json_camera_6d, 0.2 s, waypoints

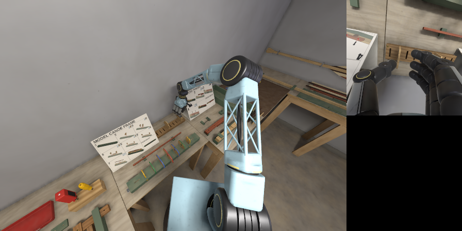R 66 -28 1077, -5 70 71, -69 49 -53, 32, tips 0 -31 175, 30 24 178, 0 24 178, -30 24 178. Base. Camera 951, 0 -67 -74
{"arm": {"position": [0.066, -0.028, 1.077], "rotation": [0.723, 0.514, -0.462, -0.689, 0.491, -0.533], "gripper": 0.032, "thumb": [0.000, -0.031, 0.175], "index": [0.030, 0.024, 0.178], "middle": [0.000, 0.024, 0.178], "ring": [-0.030, 0.024, 0.178]}, "base": [0.000, 0.000, 0.000]}

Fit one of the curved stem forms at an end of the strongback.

{"arm": {"position": [0.062, -0.023, 1.112], "rotation": [0.643, 0.573, -0.507, -0.764, 0.438, -0.474], "gripper": 0.023, "thumb": [0.000, -0.022, 0.173], "index": [0.030, 0.020, 0.176], "middle": [0.000, 0.020, 0.177], "ring": [-0.030, 0.020, 0.176]}, "base": [0.000, 0.000, 0.000]}
